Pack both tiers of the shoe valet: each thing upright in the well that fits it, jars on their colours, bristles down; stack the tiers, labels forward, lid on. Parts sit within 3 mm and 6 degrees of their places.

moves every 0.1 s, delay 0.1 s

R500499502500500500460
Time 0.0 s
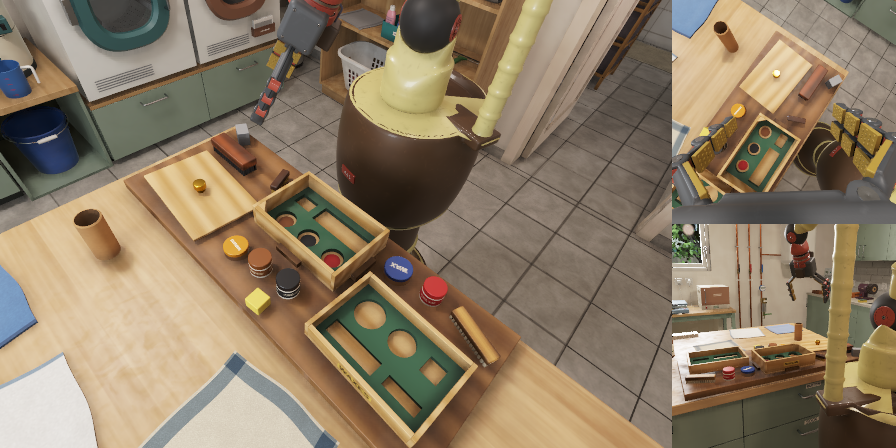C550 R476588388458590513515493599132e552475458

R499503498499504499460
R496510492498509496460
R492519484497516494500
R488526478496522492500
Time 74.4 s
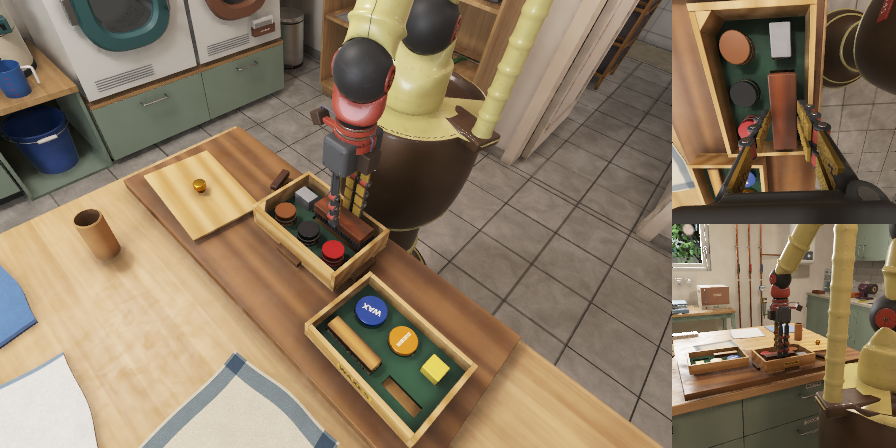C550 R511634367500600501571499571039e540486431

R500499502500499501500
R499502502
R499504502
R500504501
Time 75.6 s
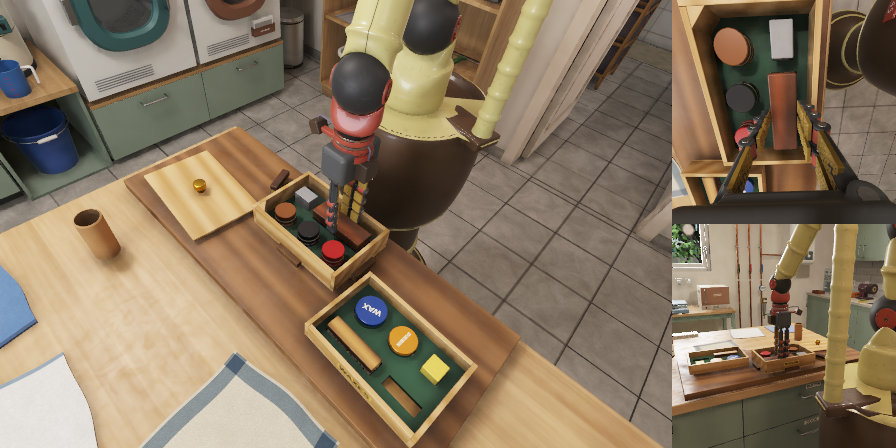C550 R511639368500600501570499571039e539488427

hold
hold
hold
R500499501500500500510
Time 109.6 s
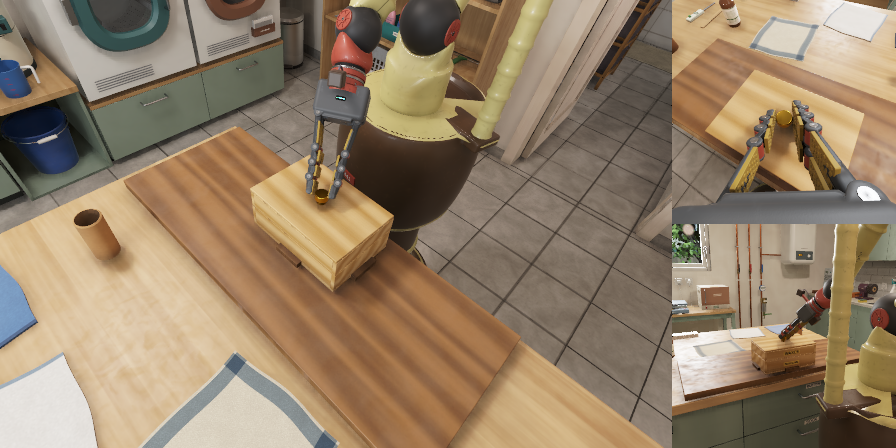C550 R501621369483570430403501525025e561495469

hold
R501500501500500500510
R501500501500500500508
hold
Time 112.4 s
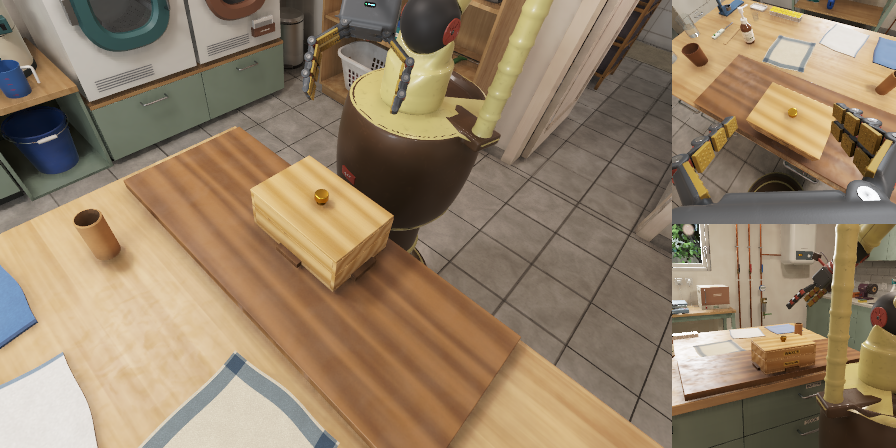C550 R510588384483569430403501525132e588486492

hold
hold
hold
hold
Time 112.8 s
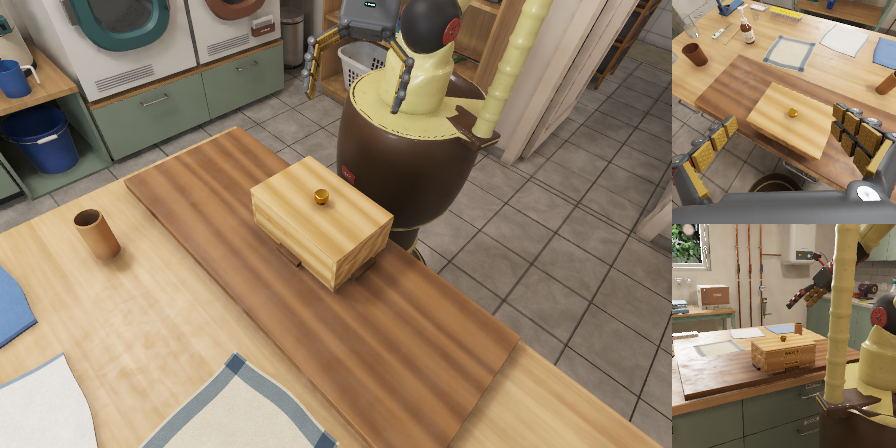C550 R510588384483570430403501525132e588486492

hold
hold
hold
hold
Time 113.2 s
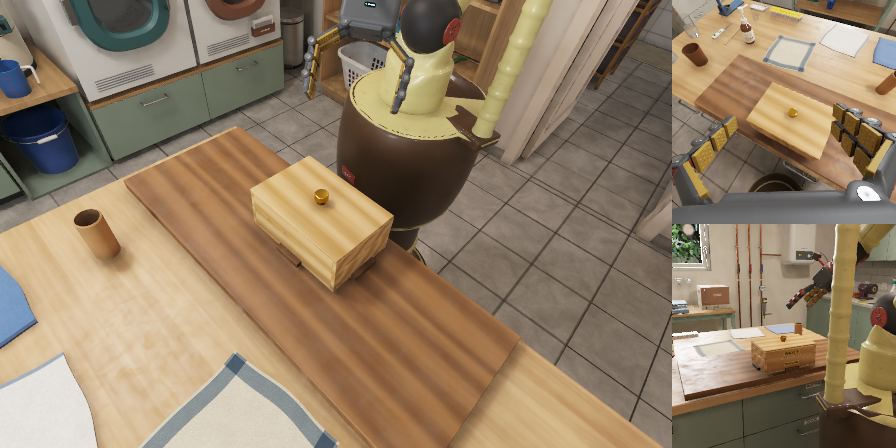C550 R510588384483569430403501525132e588486492

hold
hold
hold
hold
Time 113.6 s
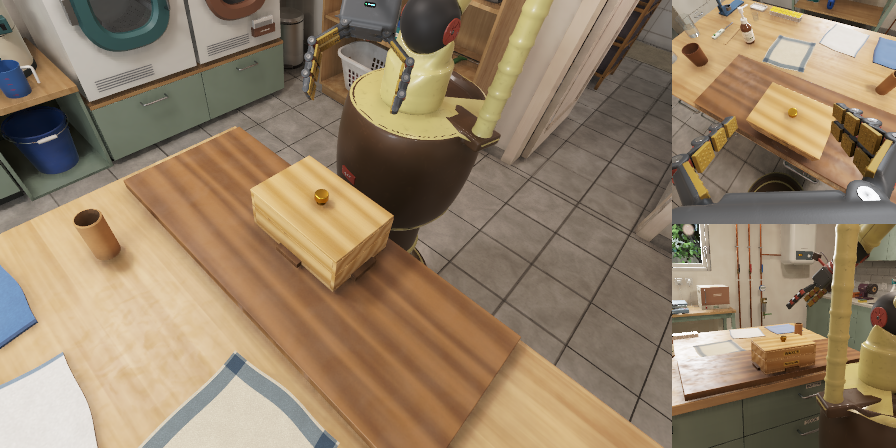C550 R510588384483569430403501525132e588486492

done
